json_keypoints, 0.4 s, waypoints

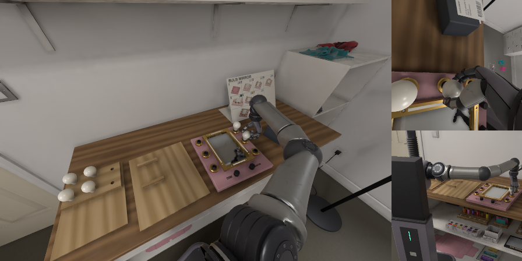R 327 -614 84, 39 28 -88, -79 -39 -47, 39, tips 12 13 104, 20 64 105, 5 65 105, -9 36 47. Base. Head -40 43. Camera 113 -57 600, 56 -47 -68, -64 -76 0
{"arm": {"points": [280.7, -646.8, 189.9, 350.7, -602.1, 98.3, 304.0, -624.9, 70.5], "thumb": [11.7, 12.9, 104.4], "index": [20.2, 64.1, 105.2], "middle": [4.8, 64.6, 104.8], "ring": [-8.6, 35.6, 47.2]}, "base": [0.0, 0.0, 0.000], "head": [-0.700, 0.749]}

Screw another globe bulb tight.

{"arm": {"points": [271.2, -606.7, 191.2, 345.9, -615.5, 95.3, 308.9, -606.1, 75.3], "thumb": [14.4, 27.8, 102.2], "index": [18.8, 54.4, 103.5], "middle": [4.5, 57.1, 103.0], "ring": [-8.6, 35.6, 47.1]}}
